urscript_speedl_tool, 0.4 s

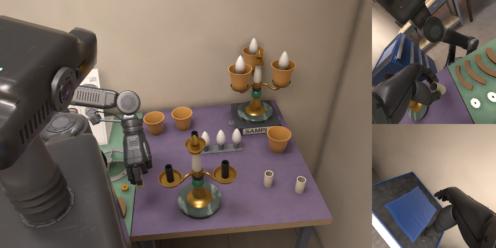R 306 300 -105, 0 100 0, 93 -1 37, 96, tips 15 -12 123, 21 106 124, 4 106 125, -13 107 122, -28 104 102. L -204 687 624, 1 100 0, -15 0 99, 21, tips 15 -29 124, 24 -65 125, 6 -65 125, -9 -41 59, -21 -40 53. Base. Camera 811, -5 62 78, 100 8 0

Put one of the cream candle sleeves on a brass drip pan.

speedl(in_tool([0.000, -0.001, 0.000, 0.00, 0.00, 0.00]), a=5) # right
rq_move(0) # right
set_thumb([0.000, 0.000, 0.000]) # right
set_index([0.000, 0.000, 0.000]) # right
set_middle([0.000, 0.000, 0.000]) # right
set_ring([0.000, 0.000, 0.000]) # right
set_little([0.000, 0.000, 0.000]) # right
speedl(in_tool([-0.013, -0.060, -0.198, -0.01, 0.01, 0.27]), a=5) # left
rq_move(239) # left
set_thumb([0.000, 0.000, 0.000]) # left
set_index([0.000, 0.000, 0.000]) # left
set_middle([0.000, 0.000, 0.000]) # left
set_ring([-0.002, -0.002, -0.002]) # left
set_little([0.000, 0.000, 0.000]) # left
set_base([0.000, 0.000, 0.000])
